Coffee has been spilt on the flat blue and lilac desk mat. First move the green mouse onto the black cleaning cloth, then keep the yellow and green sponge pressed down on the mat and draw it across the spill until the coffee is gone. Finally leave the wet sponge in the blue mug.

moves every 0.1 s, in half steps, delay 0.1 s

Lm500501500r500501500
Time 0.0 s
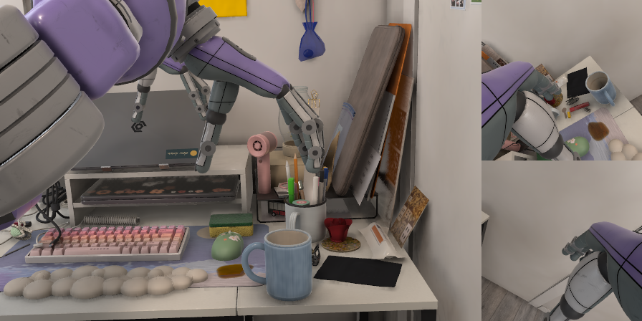C514 R503537402500600500600500497096t515488623i521606624m504606625r487607622e465510331 L469538497500600500400500503096t515512623i521394624m504394625r487393622e398544520

L508516509500502500500t500494501i500506501m500506500r500506500
L521540525497506499500t500489501i500511501m500512500r500512500
L535566544497510499500t500492501i500507501m500512500r500512500
L546586556497514499500t500494500i500505500m500505500r500505500
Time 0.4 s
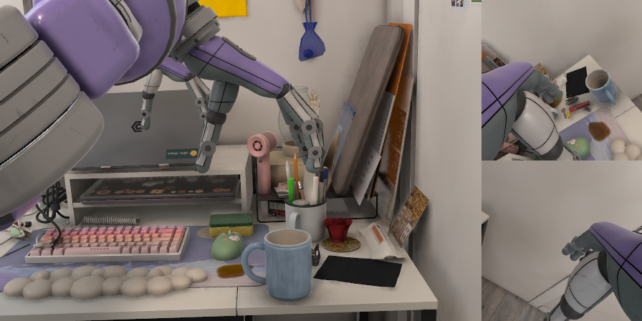C514 R503537402500600500600500497096t515488623i521606624m504606625r487607622e465510331 L473545502500600499400500506084t515503624i521404626m504405625r488404622e394545520

L550598563497514499500i500501500r500503500
L550600563496514498500t500488501i500507501m500502500
L549600561496514498500t500498500i500502500m500502500
L547604558496514498500t500492500i500503500m500503500
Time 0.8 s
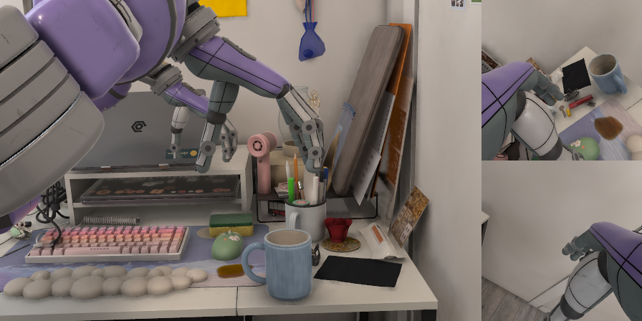C514 R503537402500600500600500497096t515488623i521606624m504606625r487607622e465510331 L483565514500600496401501517072t515495625i521409626m504407625r488407622e392547520

L541604550497512499500t500504499i500499499m500501500
L532598539499510498500
L521586525
L509568511t500502500
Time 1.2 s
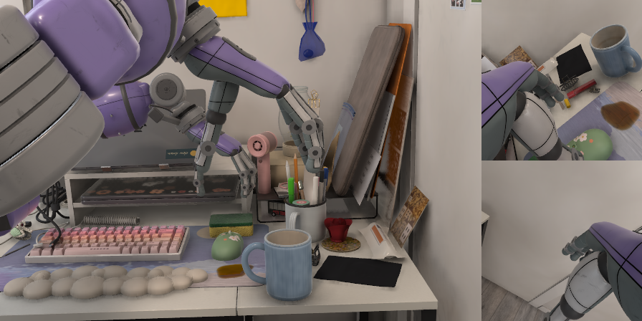C514 R503537402500600500600500497096t515488623i521606624m504606625r487607622e465510331 L489585522500600494403501523075t515498624i521408625m504408625r488407622e395548520

L503544501
hold
L500504500
hold
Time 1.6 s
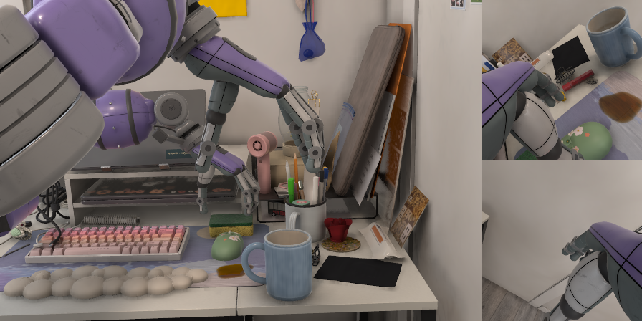C514 R503537402500600500600500497096t515488623i521606624m504606625r487607622e465510331 L490591522500600495403502523076t515499624i521408625m504408625r488407622e394548520

Lt500498500i500501500
L500514500t500497500m500501500r500506500
L497534499500498500500t500486501i500508501m500504500
L497552499t500497500i500504500m500503500r500502500
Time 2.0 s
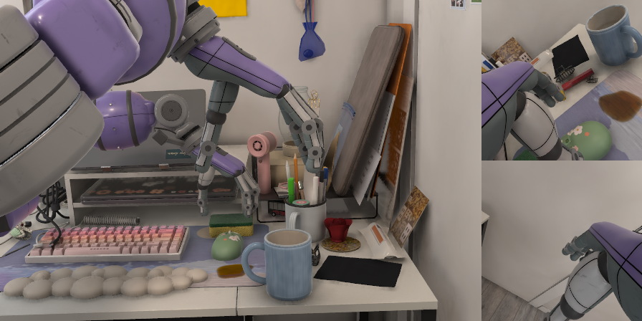C514 R503537402500600500600500497096t515488623i521606624m504606625r487607622e465510331 L490594522500600495403502523070t515494624i521410625m504409625r488411622e394549520

L498558501500496500500t500492500i500505500r500501500
L500558500t501480497i500512499m500507499
L500556500t500502500i500499500m500502500
L500548500i500497500
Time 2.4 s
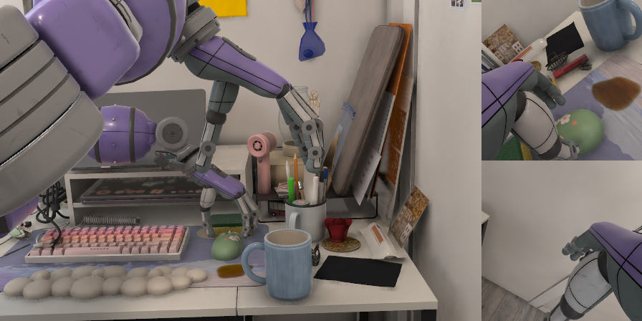C514 R503537402500600500600500497096t515488623i521606624m504606625r487607622e465510331 L489605522500600495402502521048t516480624i521420625m504415625r488412622e394549520

L500538500t499514500
L500524500t500507500
L500510500t500502500
hold
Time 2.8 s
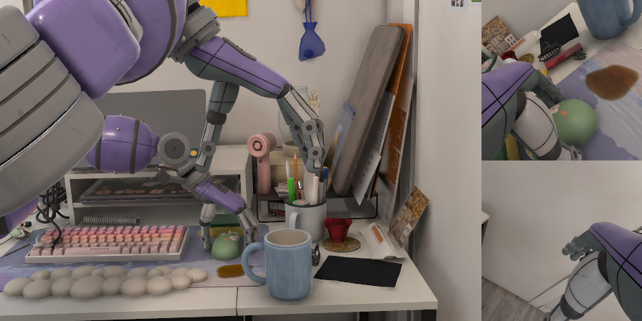C514 R503537402500600500600500497096t515488623i521606624m504606625r487607622e465510331 L489611522501600495402502521066t515495624i521414625m504413625r488412622e395550520

hold
Lt500499500
L500504500t500498500
L500508500
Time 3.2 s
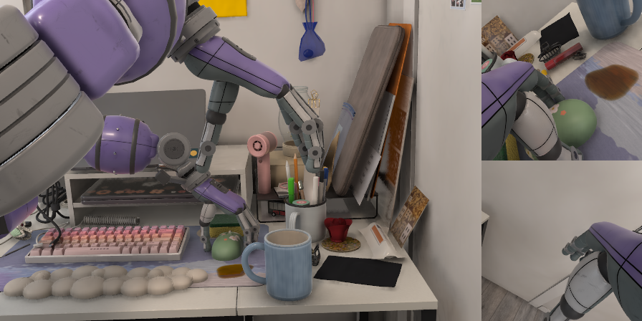C514 R503537402500600500600500497096t515488623i521606624m504606625r487607622e465510331 L489611522501600495402502521066t515494624i521414625m504413625r488412622e395550520

hold
hold
Lt500496500i500503500m500503500r500503500
Lt500494500i500505500m500505500r500505500
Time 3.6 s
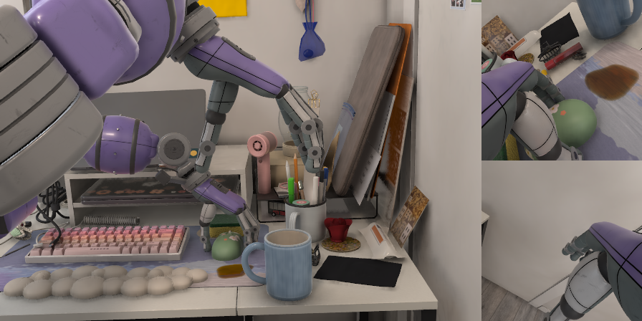C514 R503537402500600500600500497096t515488623i521606624m504606625r487607622e465510331 L489611522501600495402502521066t515495624i521414625m504413625r488413622e395550520

Li500505500r500505500
Li500505500m500505500r500505500
Lt500494500i500505500m500505500r500505500
Li500505500r500505500
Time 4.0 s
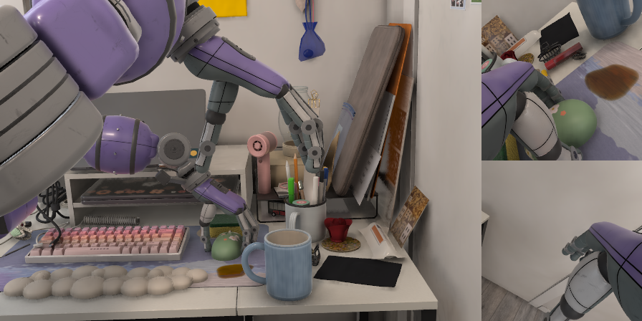C514 R503537402500600500600500497096t515488623i521606624m504606625r487607622e465510331 L489611522501600495402502521060t515493624i521420625m504417625r488419622e395550520

Lt500494500i500501500m500505500r500505500
Lt500498500i500499500r500505500
Lm500505500r500505500
Lr500505500
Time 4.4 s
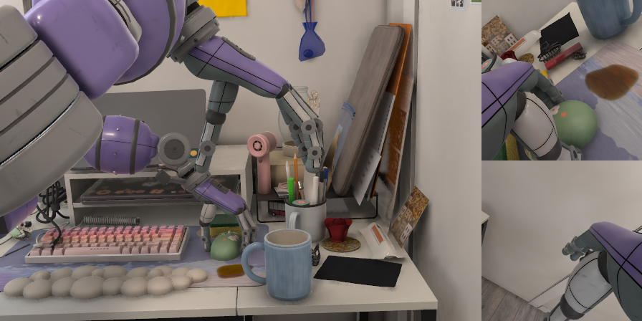C514 R503537402500600500600500497096t515488623i521606624m504606625r487607622e465510331 L489611522501600495402502521057t515493624i521421625m504421625r488425622e395550520

Lm500504500r500499500
Lm500504500r500499500
Lm500504500
Lt501490500i500504500m500501500r500501500
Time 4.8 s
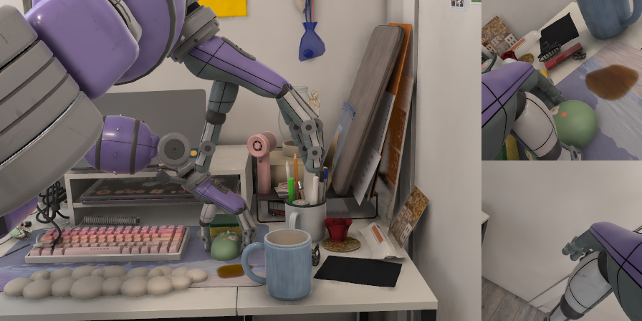C514 R503537402500600500600500497096t515488623i521606624m504606625r487607622e465510331 L489611522501600495402502521057t515493624i521421625m504423625r488425622e395550520

Lt502472497i500514498m500506499r500504499
Lt503456490i499523495m500511497r500506499
Lt504452487i499525494m500513497r500507499
L500502500t504452486i499526493m500515496
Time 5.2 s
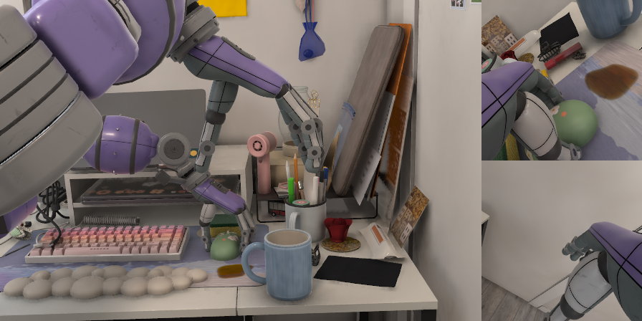C514 R503537402500600500600500497096t515488623i521606624m504606625r487607622e465510331 L489611522500600495402501521052t515490624i521423625m504424625r487427621e395550520

L500490500i500527493
L500464500t504452485r501507499
L505434497499498498500
L522416486499490498500
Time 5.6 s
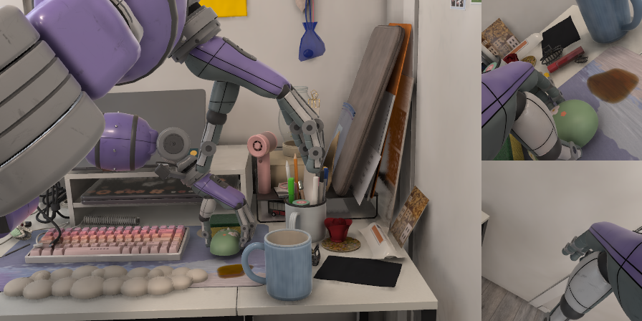C514 R503537402500600500600500497096t515488623i521606624m504606625r487607622e465510331 L489604522501600495402502521051t516489624i522423625m504425625r488428622e394550520

L545412474500480500500
L567424460501470502500
L582438450500462500500
L587448447500460500500
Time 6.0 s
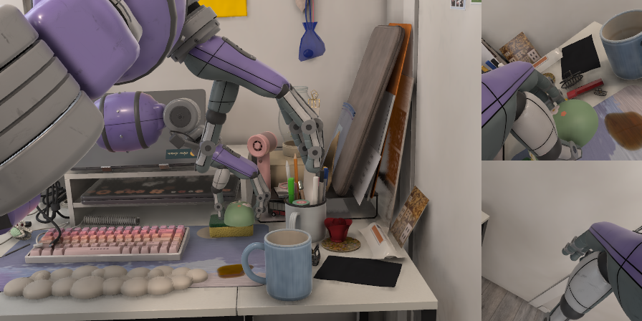C514 R503537402500600500600500497096t515488623i521606624m504606625r487607622e465510331 L501589515501600495400501502051t516489624i522423625m504425625r488428622e402547520

L590452447500458500500
L589464450500460500500
L590480452501460497500t502453485m501514496r500507498
Re500500500 L590510459502460499500e597488469
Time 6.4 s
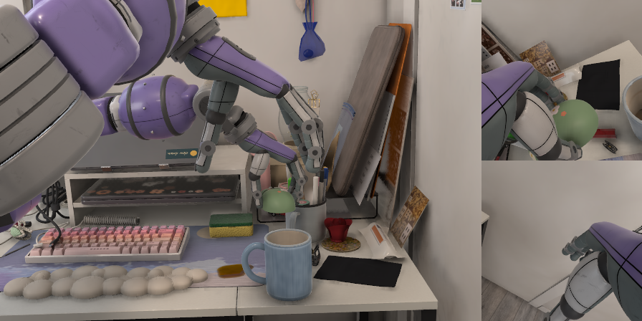C514 R503537402500600500600500497096t515488623i521606624m504606625r487607622e465510331 L519582505503600495403501474051t516489624i522423625m504425625r488428622e421542517

L597532462500458500500
L596550464500458500500
L597554466501460497500
L591560468501460497500
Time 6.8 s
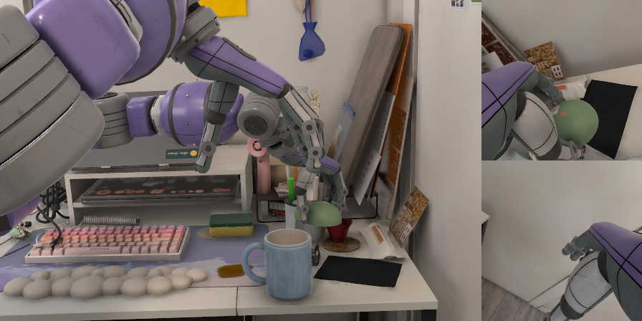C514 R503537402500600500600500497096t515488623i521606624m504606625r487607622e465510331 L539589498504600497415502448051t516489624i522423625m504425625r487428622e443542507

L584564472500464500500
L561574480500474500500t501453485e573532436
L536578489502484499500e540532458
L513570499e519522478
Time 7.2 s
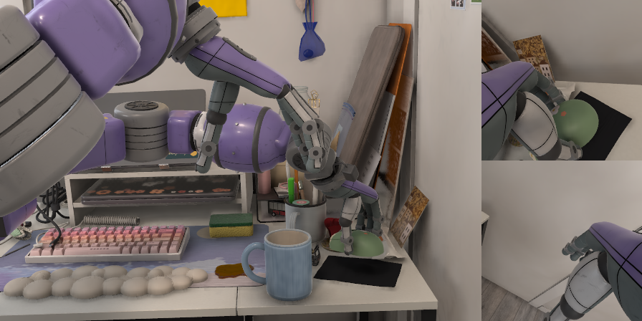C514 R503537402500600500600500497096t515488623i521606624m504606625r487607622e465510331 L552603493504600497426501432051t516489624i522423625m504425625r487428622e458546494

L504552500e511512488
L498530501
hold
hold
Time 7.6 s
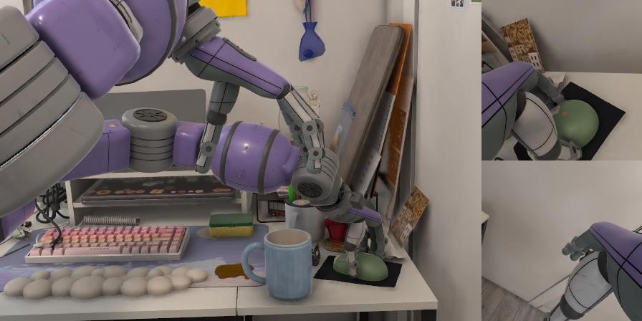C514 R503537402500600500600500497096t515488623i521606624m504606625r487607622e465510331 L553610493505600498427502432051t515489624i522423625m504425625r487428621e459548493

hold
hold
Lt500465493i499519496m501510498r501504499
Lt500490499i499506499m500503499r500501500
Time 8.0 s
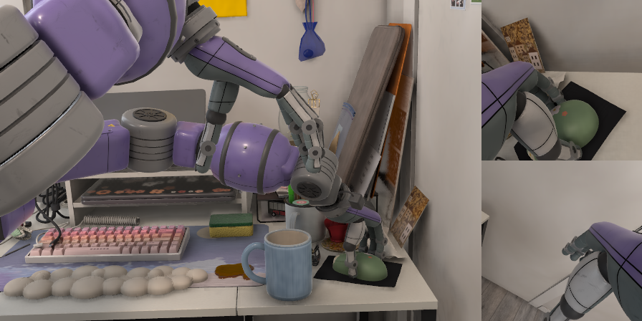C514 R503537402500600500600500497096t515488623i521606624m504606625r487607622e465510331 L553610493505600498427502432051t515490624i522423625m504425625r487428621e459548493

Lt500501500i500499500m500499500r500499500
Lt500501500i500498500m500499500r500499500
Lt500501500i500498500m500498500r500498500
Lt500501500i500498500m500497500r500497500
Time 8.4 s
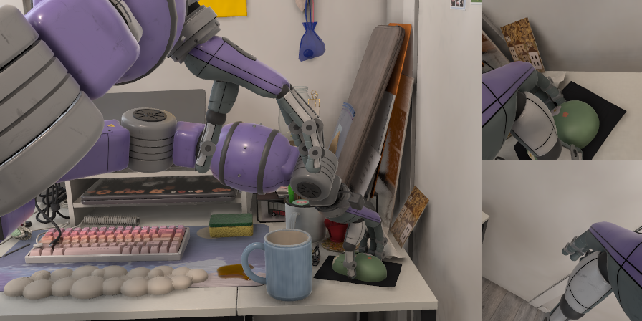C514 R503537402500600500600500497096t515488623i521606624m504606625r487607622e465510331 L552610493505600498427502432056t515493624i522421625m504423625r487426621e459548493

Lt500504499i500494500m500493500r500492500
Lt500506499i500489500m500489500r500486500
Lt500509500i500485500m500485500r500483500
Lt500511500i499484500m500483500r500482500
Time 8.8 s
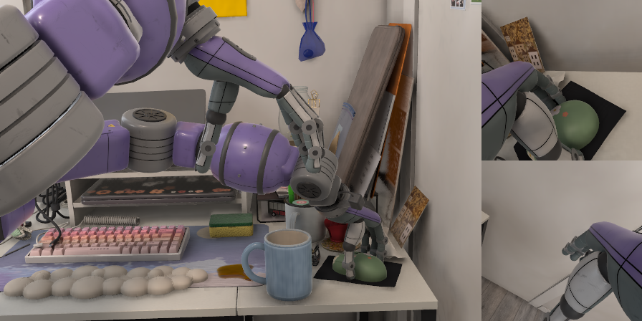C514 R503537402500600500600500497096t515488623i521606624m504606625r487607622e465510331 L552611493505600498427502432073t515499624i522410626m504412625r487412622e459548493

Lt500513499i499487499m500483500r500482500
Lt500510499i500492499m500488500r500489500
Li500494499m500493500r500493500
hold
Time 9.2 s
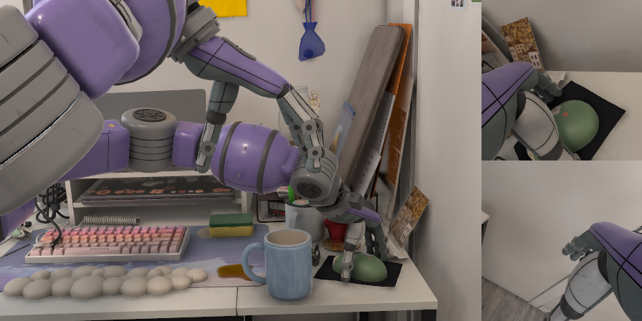C514 R503537402500600500600500497096t515488623i521606624m504606625r487607622e465510331 L552610493505600498427502432096t515512623i521396625m504395625r487395622e459548493

hold
hold
hold
L500498500
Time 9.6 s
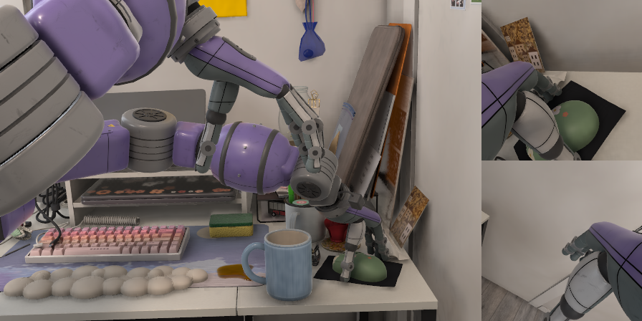C514 R503537402500600500600500497096t515488623i521606624m504606625r487607622e465510331 L552610493505600498427502432096t515513623i521396625m504394625r487393622e459548493

L500490500
L500464500
L498434501
L487404501501496502500
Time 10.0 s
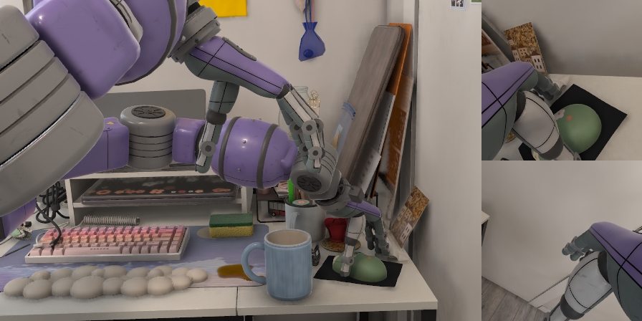C514 R503537402500600500600500497096t515488623i521606624m504606625r487607622e465510331 L552604493505600498427502432096t515513623i521396625m504394625r487393622e458545494

L467396504502492503500
L437404509504488507500
L410424512507484507500
L397440514508480509500e445480545
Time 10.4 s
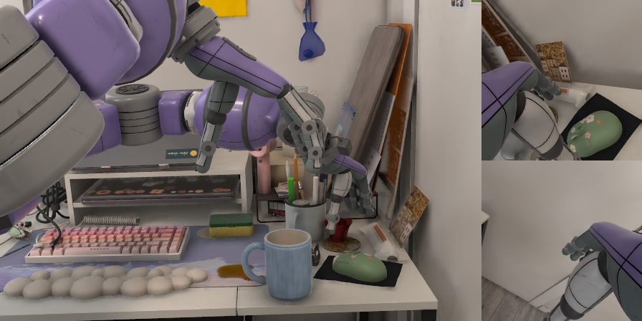C514 R503537402500600500600500497096t515488623i521606624m504606625r487607622e465510331 L541585495502600501432502427096t515513623i521396625m504394625r487393622e451536500

L389444516509478511500e442484542
L390452518509476513500e448486533
L390460528510476512500e450494532
L400486548510476512500
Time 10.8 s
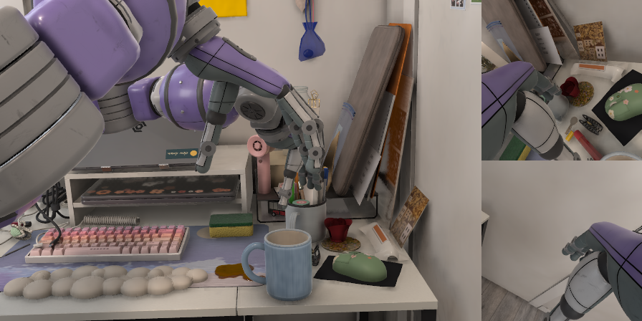C514 R503537402500600500600500497096t515488623i521606624m504606625r487607622e465511331 L519575499495600508445503417096t515513623i521396625m504394625r487393622e439534508

L409508570510476512500
L418534583509474513500
L429542589510476512500
L432548591510478512500
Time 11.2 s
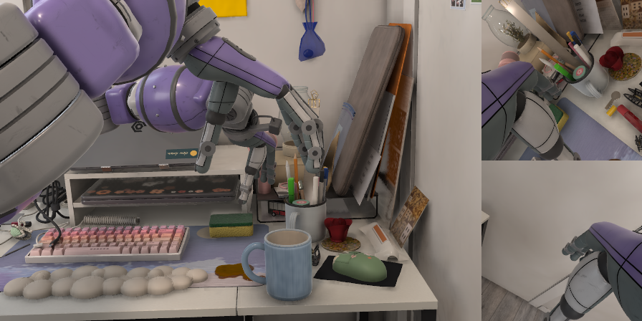C514 R503537402500600500600500497096t515488623i521606624m504606625r487607622e465510331 L501579515486598513459506409096t515513623i521396625m504394625r487393622e428537514

L440548591509480511500
L450548589507482507500
L467546578506488506500
L485540562
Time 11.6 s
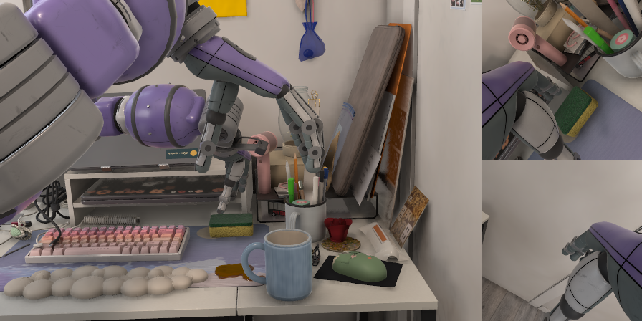C514 R503537402500600500600500497096t515488623i521606624m504606625r487607622e465510331 L491589532478596515470508405096t515513623i521396625m504394625r487393622e420542517

L497532547501498502500
L501518528
hold
hold
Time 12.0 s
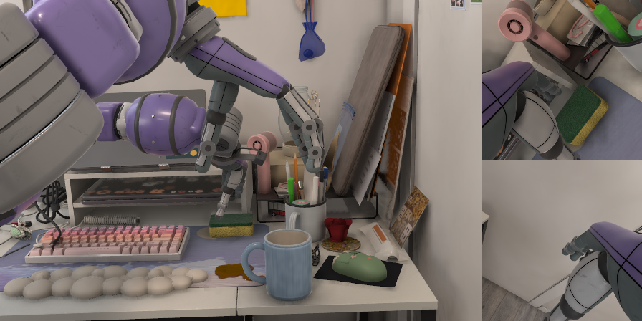C514 R503537402500600500600500497096t515488623i521606624m504606625r487607622e465510331 L490593539477596515471508405096t515513623i521396625m504394625r487393622e419543517

hold
hold
hold
Li499499499m500508500r500502500
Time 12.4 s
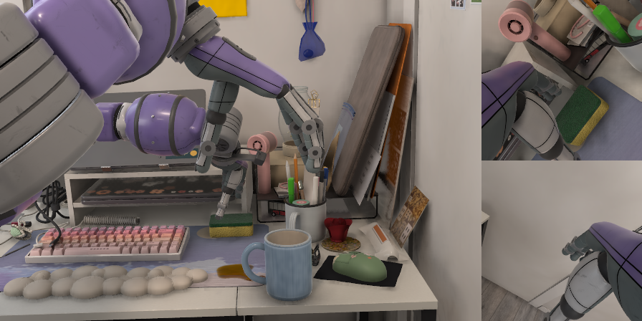C514 R503537402500600500600500497096t515488623i521606624m504606625r487607622e465510331 L490593539477596516471509405096t515513623i521396625m504394625r487393622e419543517

Li497499499m500530494r500525500
Li496498499m501553474r501555483
Li496497498m502551453r502559458
Lm502530457r503539451
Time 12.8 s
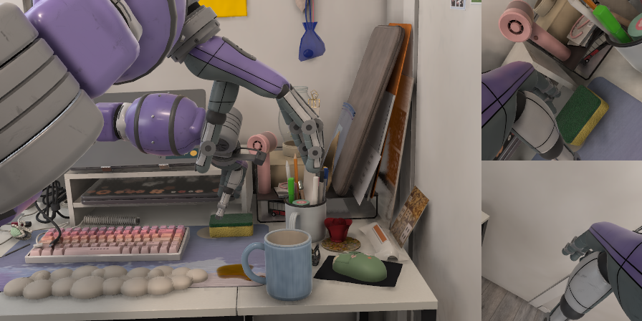C514 R503537402500600500600500497096t515488623i521606624m504606625r487607622e465510331 L490593539477596516471509405076t515513623i517397625m505447600r488447605e419543517

Lm501509475r502513465
hold
Lr500501494
L501504502r500499495
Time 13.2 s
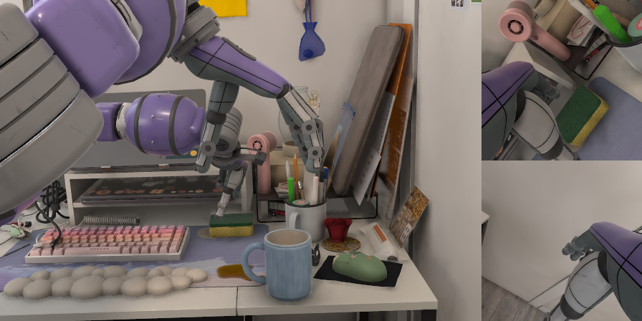C514 R503537402500600500600500497096t515488623i521606624m504606625r487607622e465510331 L490593539477596516471509405070t515512623i516399625m506456575r490461570e419543517

L504514509500496500500
L506524517500494500500r500499498
L510530522500492500500
L508532523500492500500
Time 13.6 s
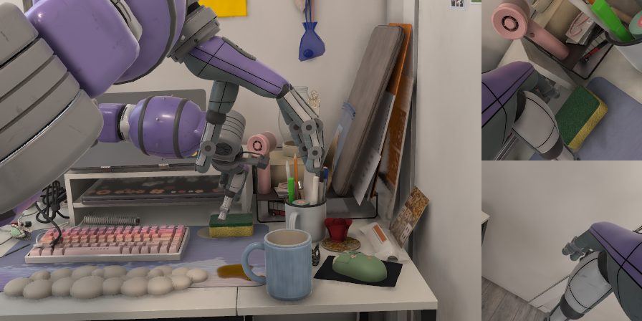C514 R503537402500600500600500497096t515488623i521606624m504606625r487607622e465510331 L492597541477596515474508404070t515512623i516399625m506456575r490459566e421543517

L505528526e509508496
L501524528e502512499
L501524531
L501526528
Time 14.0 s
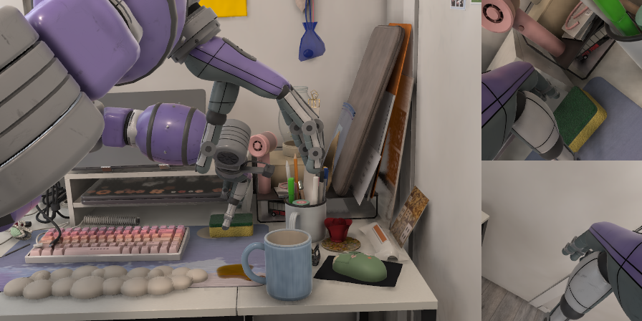C514 R503537402500600500600500497096t515488623i521606624m504606625r487607622e465510331 L492602547476596514476508403070t515512623i516399625m506456575r490459566e423545516

L501530516
L500530507
L500520500
hold
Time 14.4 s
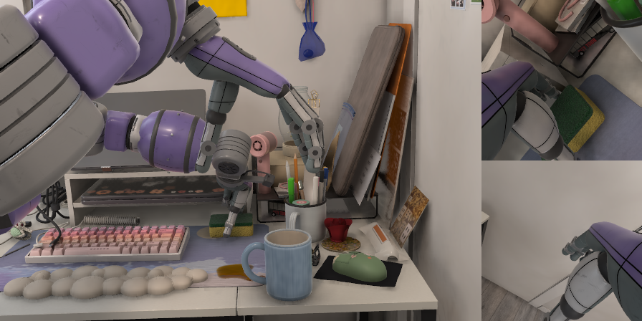C514 R503537402500600500600500497096t515488623i521606624m504606625r487607622e465510331 L492608549476596514476508403070t515512623i516399625m506456575r490460566e424545516

hold
Lt500499500i500499500
Lt499494501i499505500
Lt499489501i499511500
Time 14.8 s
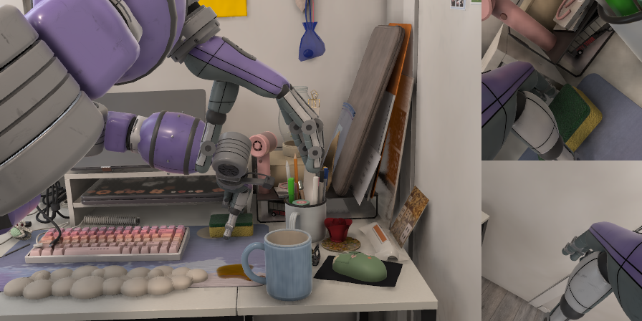C514 R503537402500600500600500497096t515488623i521606624m504606625r487607622e465510331 L492608549477596514476509403068t515510623i515400626m506456575r490460566e424545516

Lt500485501i500511500
Lt500486501i500510500
Lt500488500i500511500
Lt500488500i500511500
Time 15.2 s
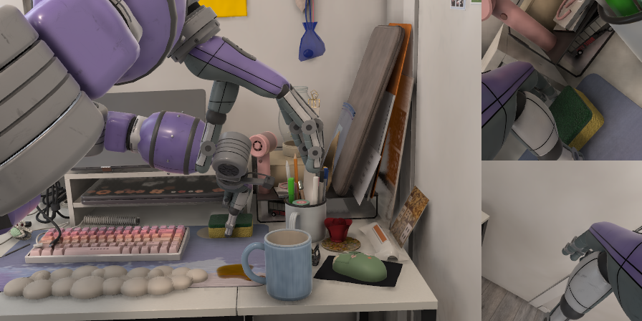C514 R503537402500600500600500497096t515488623i521606624m504606625r487607622e465510331 L492608549477596514476509403044t515494625i515415626m506456575r490460566e424545516

Lt500489500i500511500
Lt500489500i500511500
Lt500490500i500505500
Lt501495499i501506499m500500499
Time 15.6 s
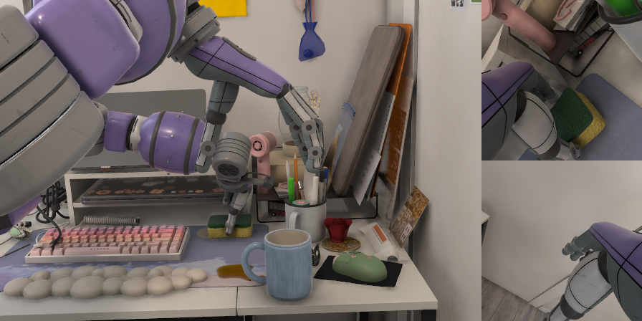C514 R503537402500600500600500497096t515488623i521606624m504606625r487607622e465510331 L492608549477596514476509403033t514487625i515421626m506456575r490460566e424545516

Lt502484497i502518496m500500497r500500498
Lt502474494i503529493r500500497
Lt502471493i503529492m500500497
L500498500t502473493i503525492m500500497r500500497
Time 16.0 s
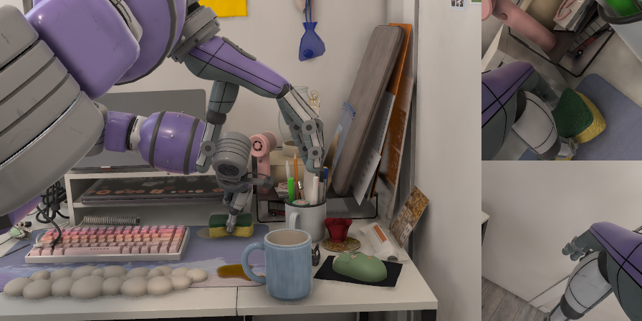C514 R503537402500600500600500497096t515488623i521606624m504606625r487607622e465510331 L492608549477596514476509403016t515476623i516435623m506456572r490459563e424545516

L500494486500506500500i503521493m500500497r500500497
L500486462500520500500t502484496i502515496m500500497
L500482441498530501500t501490498i501510498m500500497r500500497
L499480432496536500500t501493499i501507499m500500497
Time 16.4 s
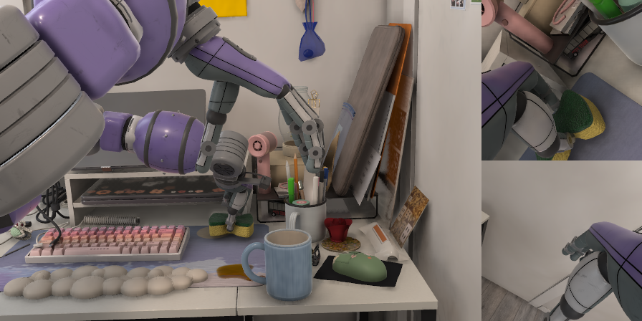C514 R503537402500600500600500497096t515488623i521606624m504606625r487607622e465510331 L492606543478596517465508407013t514474623i516436624m506456568r490459560e420545517

L499486432496540500500t501494499i501506499m500500497r500499497
L499494439497542502500t501495500i500505500m500500497
L499502443495542503500t501495500i500505500m500499499r500498499
L500502445495542503500t501495499i500505499m500500501r500499501
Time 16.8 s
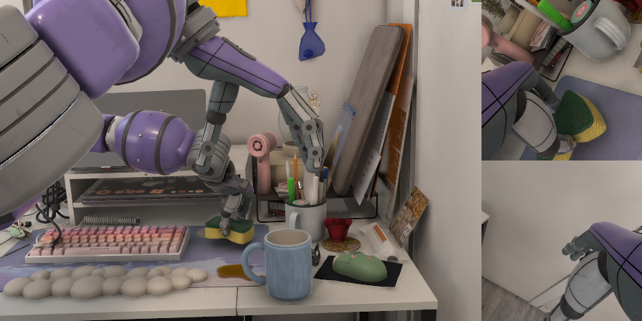C514 R503537402500600500600500497096t515488623i521606624m504606625r487607622e465510331 L492604530482596520440506420020t514479625i515431626m506456564r490458557e413546519

L500504448496542500500t501494499m500500503r500500503
L500504448496540500500m500500504r500501504
L500504455497536502500i501507499m500500504
L498502461497532502500t501493499i501507499m500500504r500501503
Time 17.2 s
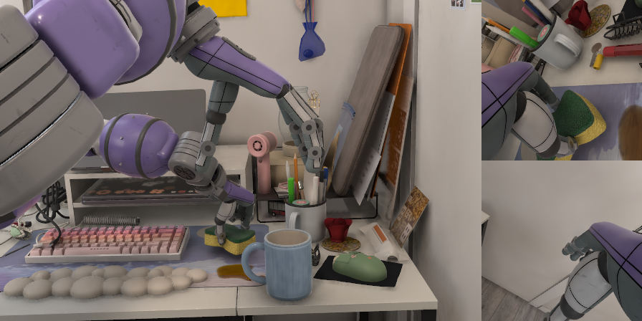C514 R503537402500600500600500497096t515488623i521606624m504606625r487607622e465510331 L493604519487597522420503441023t514481625i514430626m506456568r490459561e408548519

L500502474498520501500
L500502488497510499500t501494500i501507499m500500502r500501502
Lm500500502
Lr500500501
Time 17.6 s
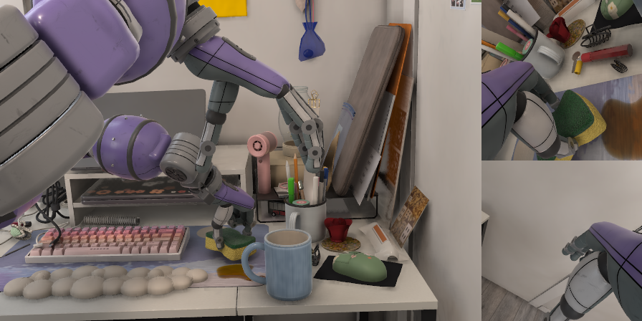C514 R503537402500600500600500497096t515488623i521606624m504606625r487607622e465510331 L493605516489597522414502449025t514482625i515429626m506457571r490460563e406549520

Lr500500501
L499506498500504500500t501492499m500500501
L498516494500514500500
L499522487501518502500
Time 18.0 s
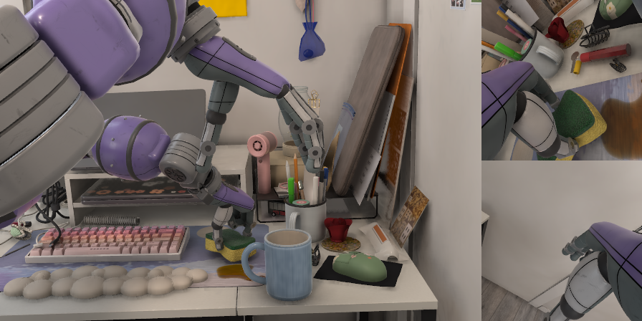C514 R503537402500600500600500497096t515488623i521606624m504606625r487607622e465510331 L493606516490597522412502452025t514482625i515429626m506457572r490460564e405549520

L499522479500512500500
L499514469500506500500
L500508460
L503506453
